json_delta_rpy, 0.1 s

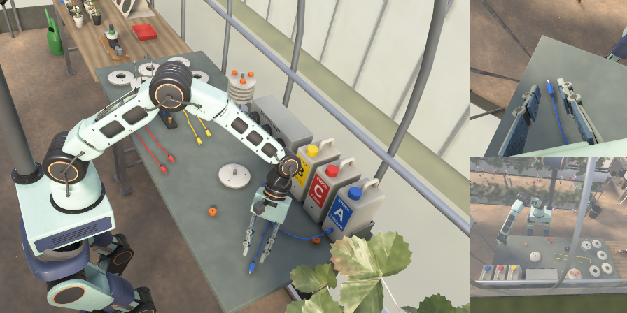R 421 -362 81, -34 -26 -90, -62 78 0, 37. Base. Camera -19 -807 1015, 43 59 -68, 86 -49 11

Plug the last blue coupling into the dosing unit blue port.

{"arm": {"position": {"x": 0.5, "y": 0.1, "z": -7.6}, "rotation": {"roll": 0.0, "pitch": 0.0, "yaw": 0.2}}}
